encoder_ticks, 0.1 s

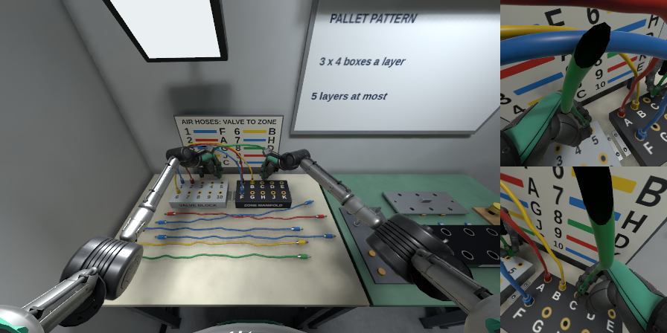R joints 47 19 -46 63 47 -48 29, 628 -60 100, -4 39 -92, 100 8 -1, 8, tips 15 34 124, 24 55 126, 6 59 125, -10 43 56, -22 42 51. L joints 38 12 -16 65 38 -60 8, 630 137 110, -4 -39 -92, -100 9 1, 7, tips 15 -34 125, 24 -54 126, 6 -58 126, -10 -43 56, -22 -42 51. Torso joints 398. Base. Head 0 40. Camera 91 0 616, 76 0 -65, 0 -100 0
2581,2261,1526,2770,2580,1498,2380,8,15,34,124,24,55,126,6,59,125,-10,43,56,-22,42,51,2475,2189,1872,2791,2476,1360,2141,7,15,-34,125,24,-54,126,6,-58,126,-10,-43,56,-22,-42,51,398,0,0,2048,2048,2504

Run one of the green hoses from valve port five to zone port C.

2584,2245,1523,2731,2582,1521,2363,0,16,45,121,23,50,124,6,53,123,-10,43,56,-21,41,52,2486,2186,1856,2739,2486,1404,2124,0,16,-48,121,22,-48,124,6,-50,123,-10,-43,55,-21,-42,51,399,0,0,2048,2049,2504
